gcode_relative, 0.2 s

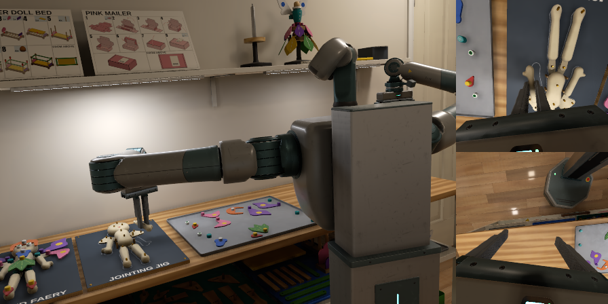R 419 -404 1112, 0 0 -100, 0 100 0, 128. L 486 610 858, 0 0 -100, -48 88 0, 15. Base. Camera -920 519 1356, 97 -18 -18, -19 -98 -8

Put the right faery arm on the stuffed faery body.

T2 G91 G1 X-3.8 Y7.0 Z-4.6 A0.0 B0.0 C0.0 S14.8
